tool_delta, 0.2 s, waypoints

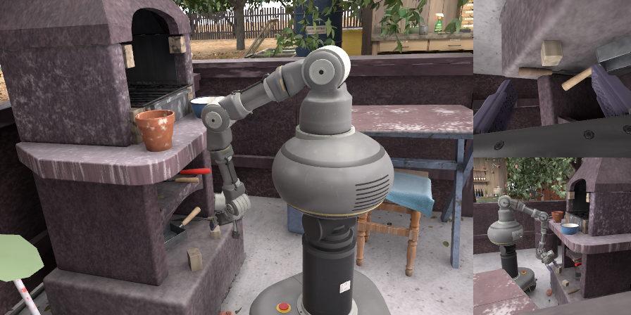R -96 788 1368, -30 71 64, -90 0 -43, 94. Camera 918, -2 35 94, 100 6 0

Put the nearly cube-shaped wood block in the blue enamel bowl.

R517500516
